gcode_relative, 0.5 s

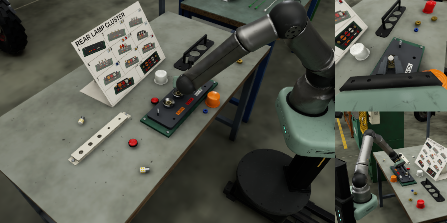R 539 -56 64, -3 -79 -61, -100 4 0, 16. Base. Camera 566 834 810, 5 -69 -73, -100 -7 1

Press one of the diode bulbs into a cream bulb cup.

G91 G1 X0.0 Y0.1 Z-9.6 A0.0 B0.0 C0.0 S7.8
